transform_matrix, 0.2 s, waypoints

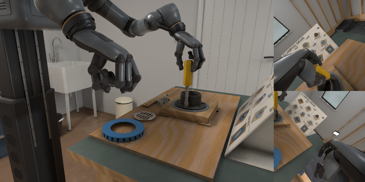R 482 -203 204, 1 0 -100, 99 16 1, 9, tips 17 29 107, 25 64 109, 6 44 75, -13 40 67. L 562 186 213, 0 0 -100, -96 27 0, 33, tips 17 -22 124, 26 -72 125, 6 -71 125, -13 -40 67. Base. Camera 690 -535 319, -41 87 -27, 91 42 0
right matrix: -0.164 0.986 0.005 0.482 0.986 0.164 -0.001 -0.203 -0.001 0.005 -1.000 0.204; gripper: 0.009; thumb: 0.017 0.029 0.107; index: 0.025 0.064 0.109; middle: 0.006 0.044 0.075; ring: -0.013 0.040 0.067
left matrix: -0.273 -0.962 0.001 0.562 -0.962 0.273 -0.005 0.186 0.004 -0.002 -1.000 0.213; gripper: 0.033; thumb: 0.017 -0.022 0.124; index: 0.026 -0.072 0.125; middle: 0.006 -0.071 0.125; ring: -0.013 -0.040 0.067
base: 0.000 0.000 0.000

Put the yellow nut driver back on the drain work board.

right index: 0.026 0.064 0.109
left matrix: 0.165 -0.986 0.015 0.565 -0.986 -0.165 -0.004 0.186 0.007 -0.014 -1.000 0.215; gripper: 0.034; thumb: 0.017 -0.022 0.123; index: 0.026 -0.071 0.125; ring: -0.013 -0.040 0.068
